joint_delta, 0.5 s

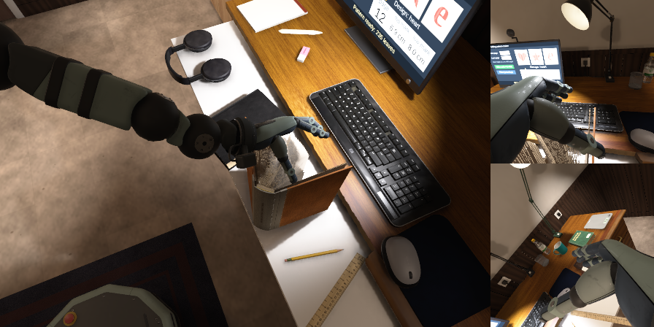R joints 154 46 60 133 73 28 97, 524 -207 453, 85 50 -17, 43 -85 -32, 81, tips 13 -10 103, 18 89 104, 3 90 105, -11 90 102. L joints 123 23 44 85 19 22 16, 714 102 306, 51 -57 -65, -84 -50 -21, 81, tips 13 10 103, 18 -89 104, 3 -90 105, -11 -90 102. Torso joints 674. Camera 512 -122 814, 16 44 -88, 92 -39 -2

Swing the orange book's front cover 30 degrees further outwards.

R502500501502501499502500 L373319507189570399515500
